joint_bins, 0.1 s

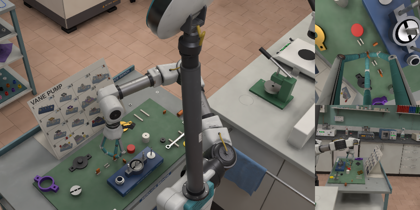R joints 123 31 -104 106 -72 83 132, 484 -33 45, 0 0 -100, -48 87 0, 6, tips 0 -9 199, 9 6 200, -8 4 198. Torso joints 209. Camera -281 596 1375, 45 -53 -72, -73 -68 5

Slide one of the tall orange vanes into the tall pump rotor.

130 128 129 127 130 130 127 0 128 128 128 128 128 128 128 128 128 128
